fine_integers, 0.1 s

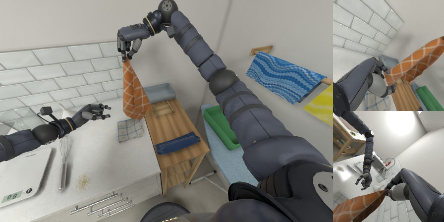R 618 -35 1307, 16 42 -89, -12 91 41, 0, tips 11 41 125, 17 50 125, 6 45 63, -10 43 56, -22 41 51. L 582 104 1093, -9 -96 -28, -100 9 0, 21, tips 15 -22 124, 15 -73 125, 6 -43 74, -10 -40 66, -21 -39 59. Base. Head -20 46. Camera 126 -28 1493, 66 -24 -72, -34 -94 0
61835,-3496,130744,-1215,28889,6352,0,1142,4090,12478,1687,4964,12511,639,4460,6303,-977,4259,5562,-2175,4147,5078,58181,10360,109335,13382,-14642,10048,2106,1536,-2188,12411,1519,-7254,12484,624,-4333,7376,-991,-4018,6587,-2130,-3889,5942,0,0,0,-3503,7975

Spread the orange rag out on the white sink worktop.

61838,-3527,130753,-1222,28890,6356,0,1747,6627,11395,2160,2637,11388,640,4468,6304,-1010,4247,5572,-2137,4148,5080,57725,8716,108987,13164,-14243,10313,1098,1536,-3188,12311,1619,-6354,12384,624,-4333,7276,-991,-4018,6387,-2124,-3887,5887,2,0,0,-3505,7974
